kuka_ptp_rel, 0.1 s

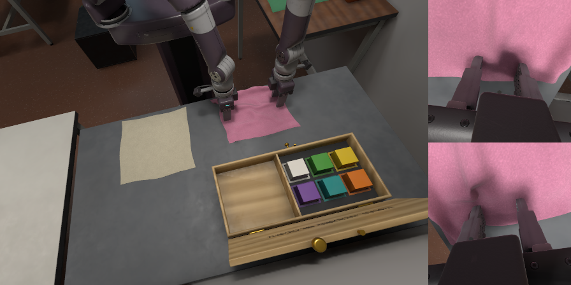R joints -46 52 36 71 0 21 -43, 344 110 793, 0 0 -100, 100 -1 0, 42. L joints 25 41 44 94 -7 1 -109, 338 321 793, 0 0 -100, -100 0 0, 43. Torso joints 765. Base. Camera 826 37 1475, -47 0 -88, 20 97 -10

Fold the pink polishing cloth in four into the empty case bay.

R: PTP_REL {A1 -0.13, A2 0.07, A3 -0.06, A4 -0.08, A5 0.00, A6 0.07, A7 0.14}
R: GRIP(32.1)
L: GRIP(31.8)
